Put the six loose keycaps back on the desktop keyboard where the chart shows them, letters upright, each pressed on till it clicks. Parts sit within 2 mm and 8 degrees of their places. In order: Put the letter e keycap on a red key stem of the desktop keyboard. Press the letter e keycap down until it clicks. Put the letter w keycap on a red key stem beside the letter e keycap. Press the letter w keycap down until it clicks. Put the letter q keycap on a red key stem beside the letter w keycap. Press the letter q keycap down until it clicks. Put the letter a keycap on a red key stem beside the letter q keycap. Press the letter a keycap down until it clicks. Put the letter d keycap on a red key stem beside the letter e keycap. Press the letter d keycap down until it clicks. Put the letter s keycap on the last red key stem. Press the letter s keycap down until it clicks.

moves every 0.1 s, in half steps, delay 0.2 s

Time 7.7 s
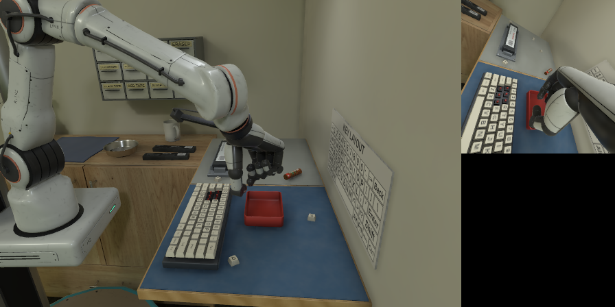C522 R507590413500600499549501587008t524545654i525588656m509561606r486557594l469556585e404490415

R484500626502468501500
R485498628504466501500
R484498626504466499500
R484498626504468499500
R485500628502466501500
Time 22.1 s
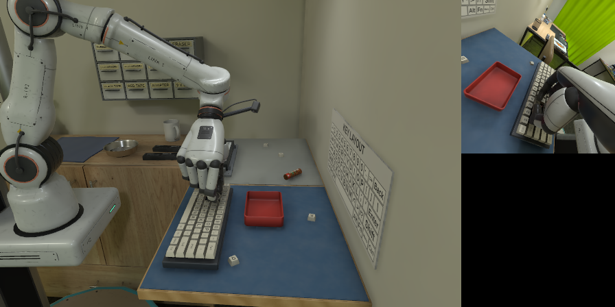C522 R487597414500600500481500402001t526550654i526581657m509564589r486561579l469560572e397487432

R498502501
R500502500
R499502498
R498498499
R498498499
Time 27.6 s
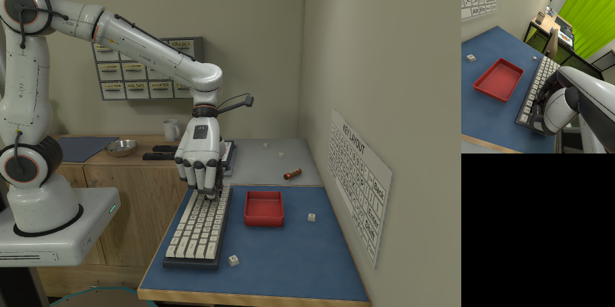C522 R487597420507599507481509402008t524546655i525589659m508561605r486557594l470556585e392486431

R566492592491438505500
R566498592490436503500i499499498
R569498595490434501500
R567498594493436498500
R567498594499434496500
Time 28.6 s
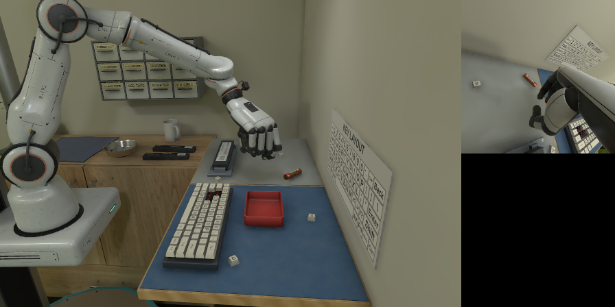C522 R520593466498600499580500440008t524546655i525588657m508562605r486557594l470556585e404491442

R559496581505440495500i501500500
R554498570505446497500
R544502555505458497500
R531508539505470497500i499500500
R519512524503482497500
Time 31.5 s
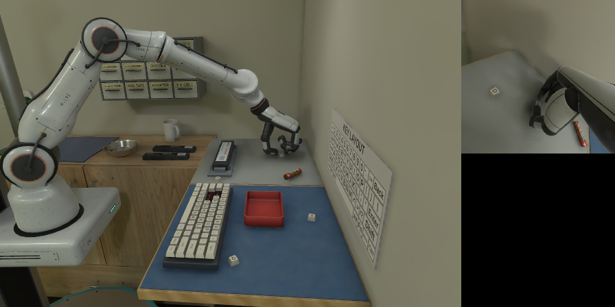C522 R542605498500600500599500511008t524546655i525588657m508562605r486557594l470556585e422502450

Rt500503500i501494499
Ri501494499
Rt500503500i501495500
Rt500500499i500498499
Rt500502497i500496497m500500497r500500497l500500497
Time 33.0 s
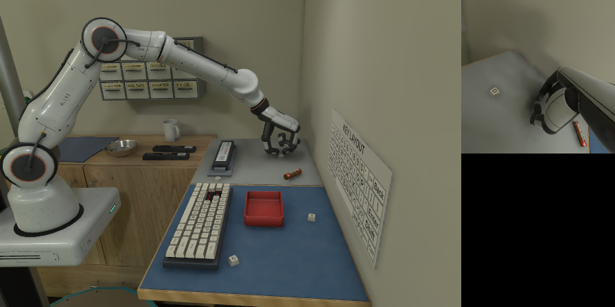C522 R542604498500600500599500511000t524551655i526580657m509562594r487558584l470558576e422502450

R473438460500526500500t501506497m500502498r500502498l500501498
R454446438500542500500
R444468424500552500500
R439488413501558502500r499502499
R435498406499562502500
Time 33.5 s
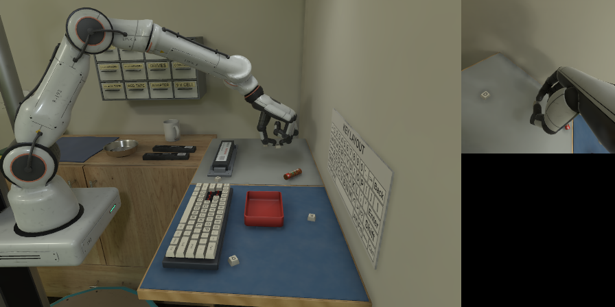C522 R536593490500600501600500492000t524551655i526580657m509564589r486560580l469559572e413496446

R433500404497564503500
R430500403497566503500
R429500399497568503500
R430500401497566503500
R430500401497566505500
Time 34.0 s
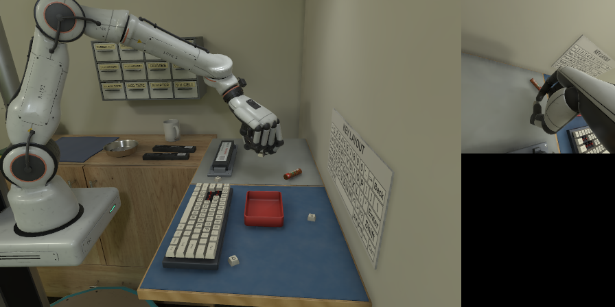C522 R519591465501600502579500438000t524551655i526580657m509564589r485561579l469559572e402489441

R430500401497566505500
R432502402497566505500
R430502401497568503500
R433504404497564505500
R440508417499556504500
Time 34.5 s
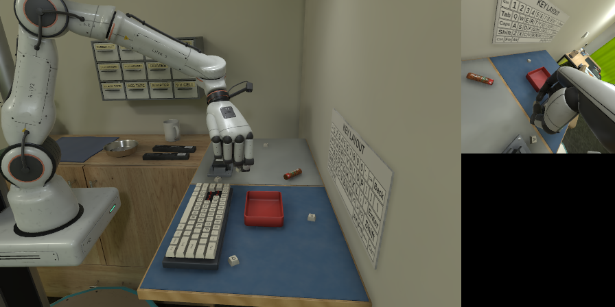C522 R501591439502600502528501404000t524551655i526580657m509564589r485561579l469559572e396487436

R453514434499544504500
R471518462497526503500
R485516481497514503500
R494510491
R499502496
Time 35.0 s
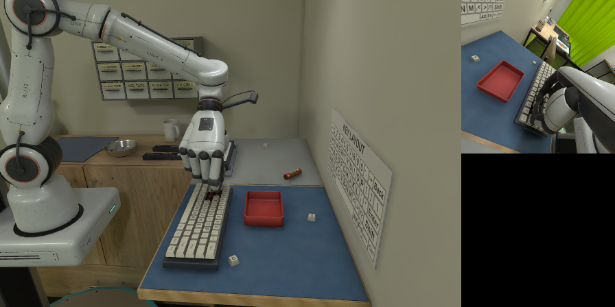C522 R487594420501600501484501401000t524551655i526580657m509564589r485561579l469559572e395487432

hold
hold
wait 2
R498500501
hold
hold
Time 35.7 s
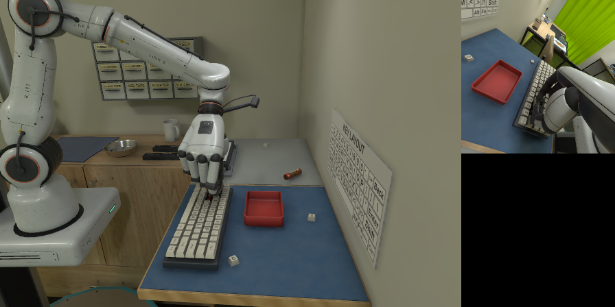C522 R487595419500600500481500402000t524551655i526580657m509564589r485561579l469559572e397487433

hold
R499502498
R499506498
R499506498
R499506498
hold
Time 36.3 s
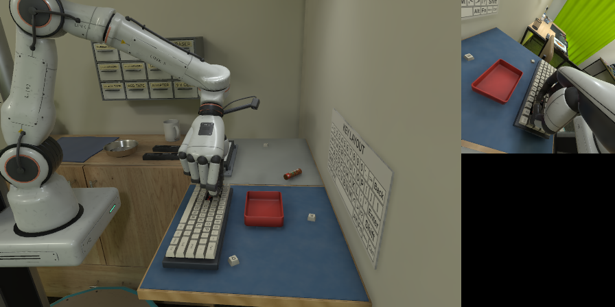C522 R487596419500600500481500402000t524551655i526580657m509564589r485561579l469559572e397487433

hold
hold
Rt500503498i500497498
Rt501500500i500499500
Rt500499500i500501500
Rt500498500i500502500
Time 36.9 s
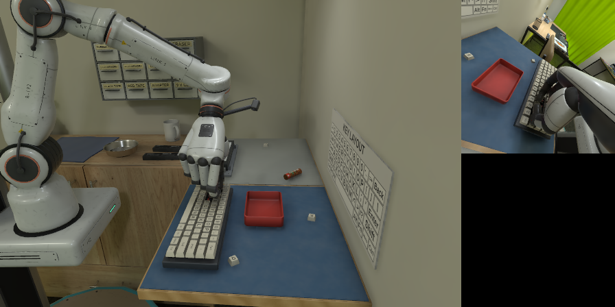C522 R487597419500600500481500402000t524550655i526580657m509564589r485561579l469559572e398487433

Rt500497500i500503500
Rt500495500i499507500m500498507r500498506l501498505
Rt500497500m500499508r500498505l500498505
Rm500500508r500497509l501497508
Rm500500508r500500506l500499505
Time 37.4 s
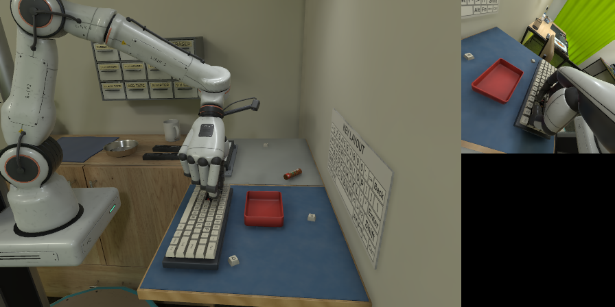C522 R487597419500600500481500402006t525547655i526584657m509563591r485560581l469559573e398487433

Rm500499507r500500505l500500504
Ri500499499r500500503l501500502
Rm499500503r500500503l501499503
Rr500499502l501500502
Rm500500501r500499502l501500502
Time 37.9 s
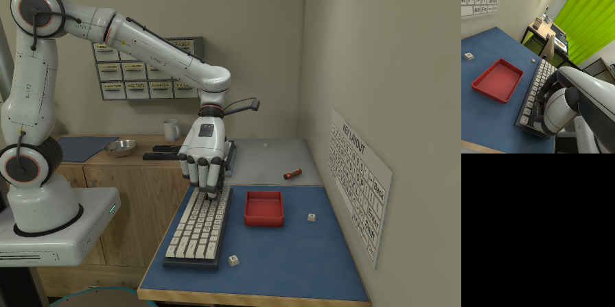C522 R487597419500600500481500402008t524545655i525588657m509562604r486558591l469556582e398487433

hold
R499496502501500498500
R498490507507500494500
R496490518510500491500
R497494528510502491500
R498500525509500494500
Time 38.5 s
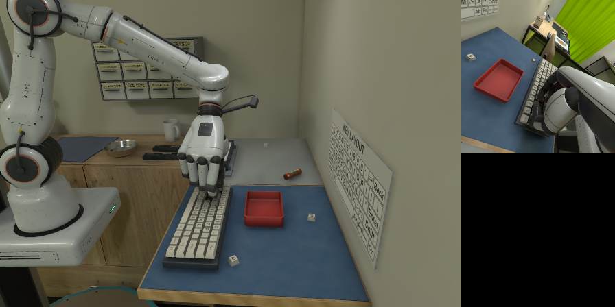C522 R487596420503600503481504402008t524545655i525588657m509562605r486557594l470556585e396487432

R499506513
R498510501502500499500
R498512499
R498512499
R498516501
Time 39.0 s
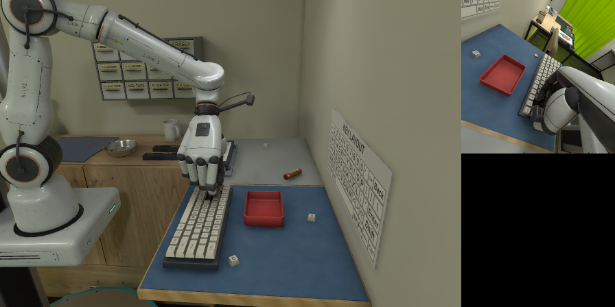C522 R487597425507599508481509402008t524545655i525587656m509562605r486557594l470556585e394486432

R498516501i499501502
Ri499502503
Ri499502504
Ri499503504
hold
R498504501i499503505
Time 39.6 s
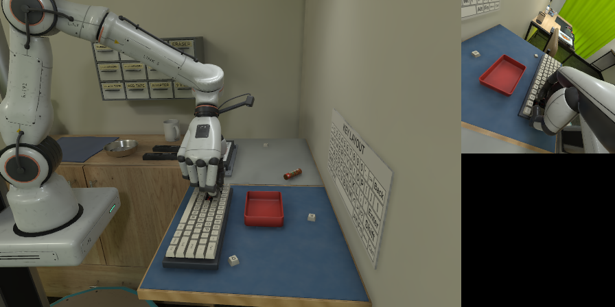C522 R487598424507599507481508402007t524545655i525586654m509562605r486557594l470556585e394486432

R498488501i499504505
R503476479503496503500
R511472439500490508500
R517478409499484519500i500499498
R523490394498482530500i500498497
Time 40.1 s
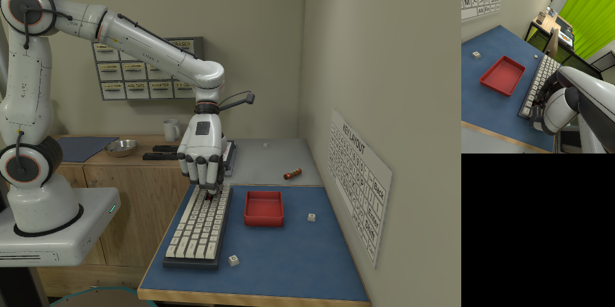C522 R488596423506600508483509402009t524545655i525589659m509562605r486557594l470556585e393486432

R527498385493480537500
R527504385490478540500i500499499
R525504386490478534500
R523502384491478521500
R519502392494480510500
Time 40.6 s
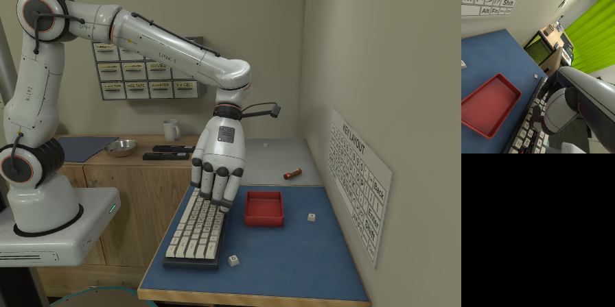C522 R493593395476597504499504400008t524545655i525588657m509562605r486557594l470556585e407491427

R514506405497484503500
R509512427496486499500
R506516459
R502512483497496497500
R501506496
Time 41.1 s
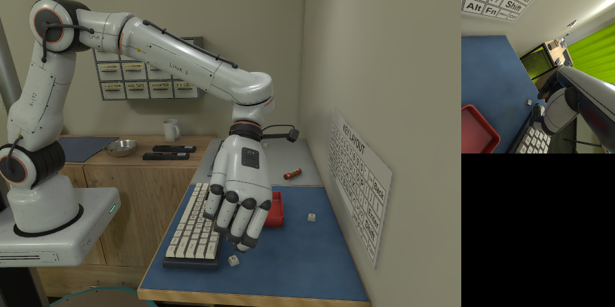C522 R497595368465594496515502401008t524545655i525588657m509562605r486557594l470556585e415495419

hold
hold
hold
hold
R495508503
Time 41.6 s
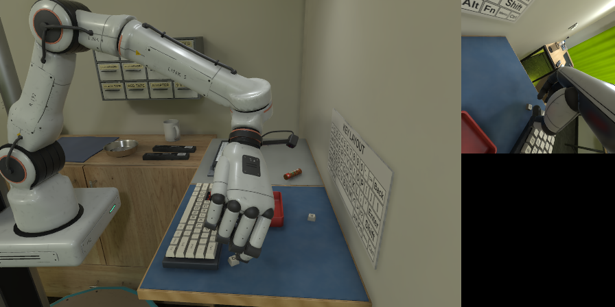C522 R498596365466594495517501401008t524545655i525588657m509562605r486557594l470556585e415495418

R491520505498498501500
R491528505
R493528504
R494522502
R496516501
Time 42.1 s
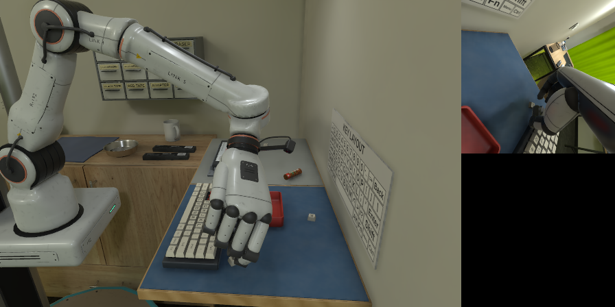C522 R497601366466594494518500402008t524545655i525588657m509562605r486557594l470556585e416495419

hold
hold
hold
hold
Rt500503500i501497500
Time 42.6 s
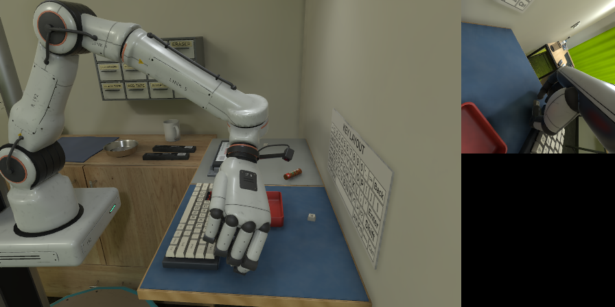C522 R496604366466594493518500402008t524545655i525588657m509562605r486557594l470556585e417496419

Rt500505500i501495500
Ri501495500
Rt500504500i500495500
Ri500495500
Rt500503500i500495500
Rt500499499i500499499
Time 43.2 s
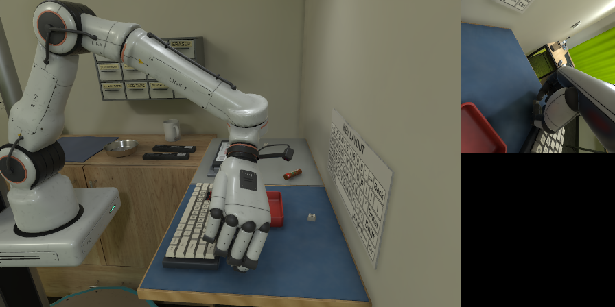C522 R496604366466594494518500402000t525550655i526582657m509562605r486557594l470556585e417496419

Rt500501498i501497498m500500499r500500499l500500499
Rt500504497i501495497m500500496r500500496l500500497
Rt501506497i501494497m500500495l501500496
Rm500500495r500500496l501501496
Rm500500495r500500496l501501496
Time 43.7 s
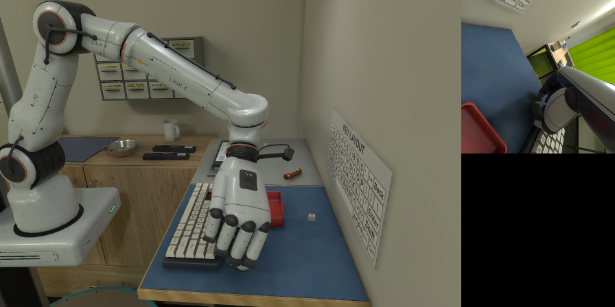C522 R496604366466594494518500402000t525551654i526580657m509562603r486557592l470556583e417496419

Rm500500496r500501496
Rm500500496r500501496l500501497
Rm500500496r500501496l500501497
R498496499m500500496r500501496l500501497
R498482501m500501496r500501496l500501497
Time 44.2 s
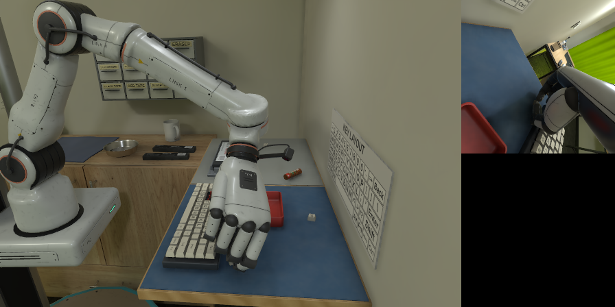C522 R496604366466594494518500402000t525551654i526580657m509562596r486558586l470557577e417496419

R498462507500496500500
R494442533500482500500m500502498r499502498l500501498
R488436563500466500500
R486452593500452500500
R482476612500442500500
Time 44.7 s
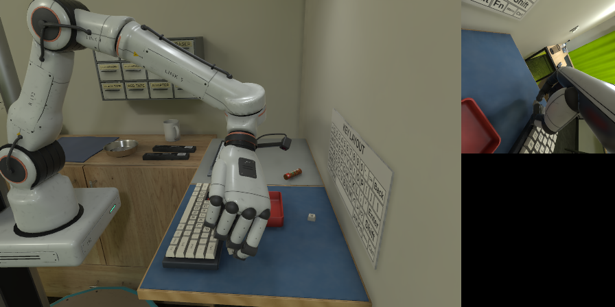C522 R496597369467594492524500403000t525551654i526580657m509563590r486559580l469559573e412493420

R480492619500438500500
R480498619502436499500
R480500617504436501500
R480502611504440501500
R482504602504444501500
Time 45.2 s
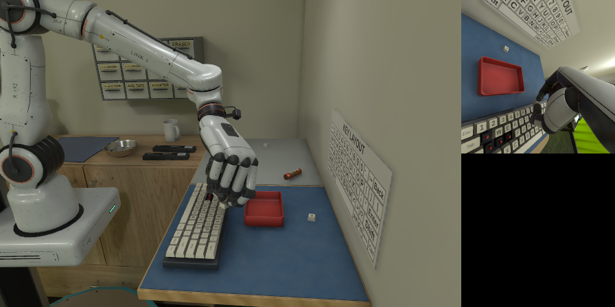C522 R492591397476594474571498429000t525551654i526580657m509564590r485560580l469559572e388485428

R484508587504454501500
R490514556504470501500
R495518528504484501500
R498514509
hold
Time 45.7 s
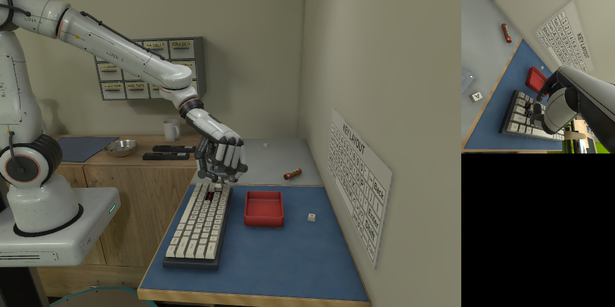C522 R489592421489593466595499468000t525551654i526580657m509564590r485560580l469559572e374483428

R499500498502500499500
hold
hold
R496500501502494499500
R495502503502488499500
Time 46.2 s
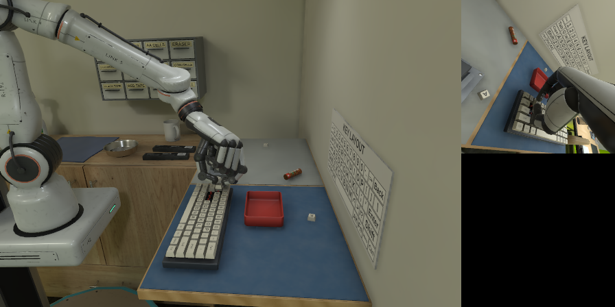C522 R489594423490594467596500471000t525551654i526580657m509564590r485560580l469559572e374483428

R494506502
R498510499
R499510498500498500500
R500508500
hold
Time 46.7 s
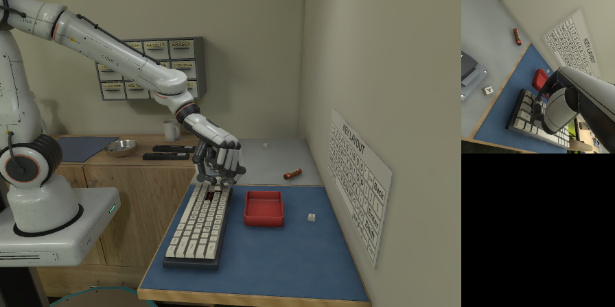C522 R488596423492594467597500476000t525551654i526580657m509564590r485560580l469559572e372483427

hold
hold
Rt500503499i500497499
Rt500501500i500499500
Rt500499500i500501500
Rt500498500i500502500
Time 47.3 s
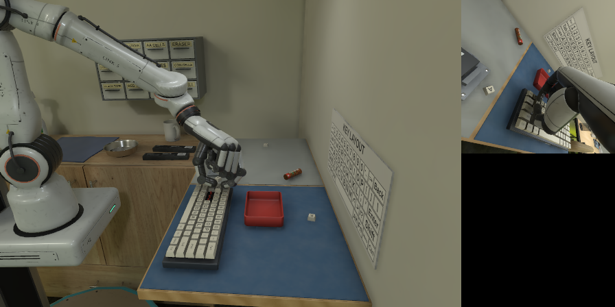C522 R488597423492594467597500477000t525551654i526580657m509564590r485560580l469559572e373483427

Rt500497500i500503500
Rt500495500i499507500m500498507r500499502l501497504
Rt500497500m500499508r500497509l501496505
Rm499500509r500499507l500499506
Rm499500508r500499504l501499504
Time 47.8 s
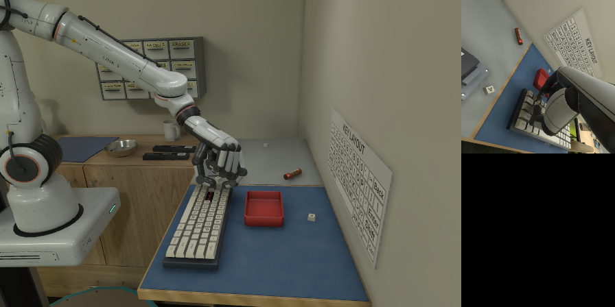C522 R488597423492594467597500477007t524546655i525586657m509562594r486559582l469557575e373483427

Rm500500503r500500503
Rm500500503r500500503l501500502
Rm500500503r500500503l501500502
Rr500500503l501500502
Rm500500502r500500503l500500503
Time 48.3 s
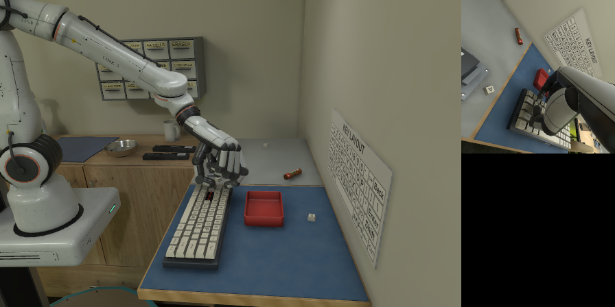C522 R488597423492594467597500477008t524546655i525588657m509562602r486558590l469556581e373483427

Rr500499502
R495498497508502500500m500500501l500500502
R492494494523502500500l501500501
R487492491533502501500
R483492492537500500500
R480494495537502498500
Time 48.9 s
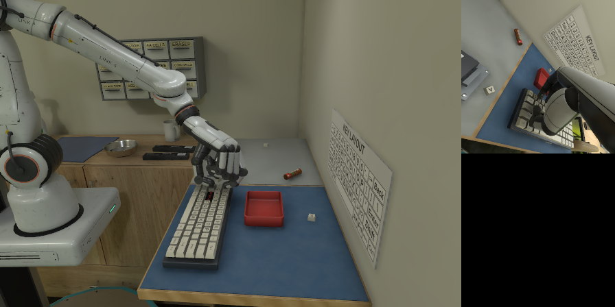C522 R487597423492596474597502476008t524546655i525588657m509562605r486557593l469555584e371483427

R476496496535502499500
R478500496529502499500
R489504497
R498510499
R500514500
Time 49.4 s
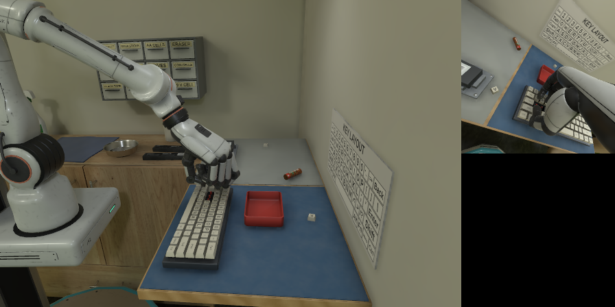C522 R482596424492600505597509477008t524546655i525588657m509562605r486557593l470556584e362483427

R500516500
R498518501
R496520501501500502500
hold
Ri499503503
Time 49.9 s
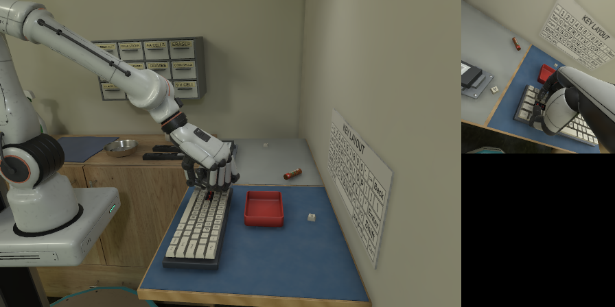C522 R483598424493600507597508477007t524546655i525586654m509562605r486557593l470556584e363483427

R494516502501500504500i499503504
hold
Ri499504505
R494508502i499505505
R492494502i499505505
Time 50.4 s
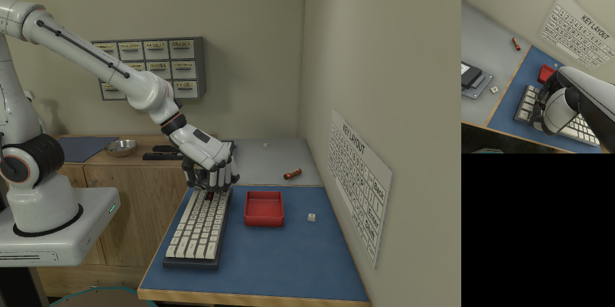C522 R483598424494600508597508477007t524546655i525585654m509562605r486557593l470556584e363483427

R495480505i499505505
R500474516498504501500i499503503
R502478524495508497500i500499499
R500488529493510496500i500497497
R500496531492510494500i500497497
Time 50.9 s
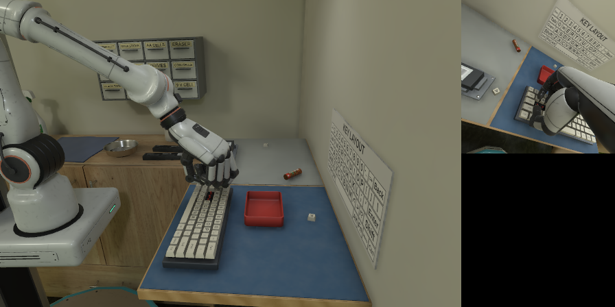C522 R482595426493600507597508475009t524546655i524591660m509562605r486557593l470556584e361483427

R501498533494510493500
R503498541494514493500i500499499
R505500557497520497500
R507502573499524498500
R508506577500526500500
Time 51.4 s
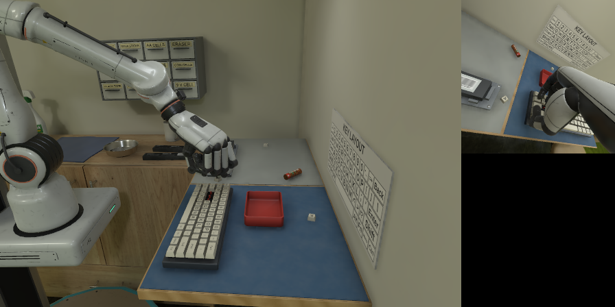C522 R483593434499600501593501464008t524546655i525588657m509562605r486557593l470556584e359484425

R506512569500524500500
R504518545501514502500
R501518520502506501500
hold
hold
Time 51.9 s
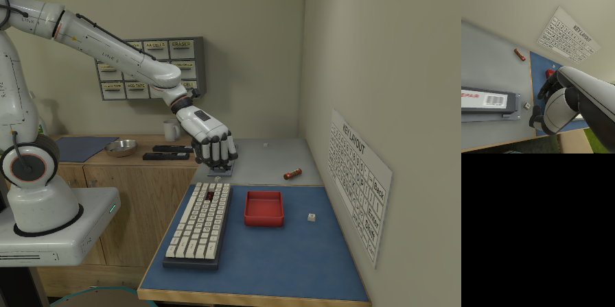C522 R485595452501600499584499446008t524546655i525588657m509562605r486557593l470556584e371483427

hold
hold
R502510501500502500500
R505522505501502502500
R505530505501502502500
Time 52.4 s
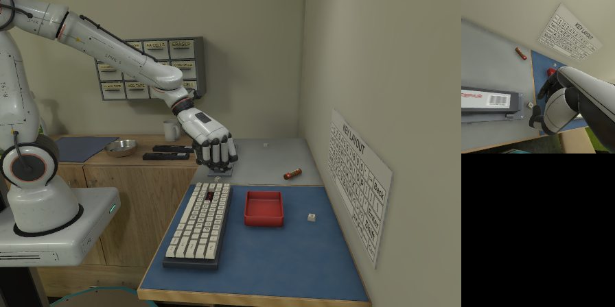C522 R485597452500600500583500445008t524546655i525588657m509562605r486557593l470556584e372483428

R505528503
R502524501
R500516500
R498510499
hold
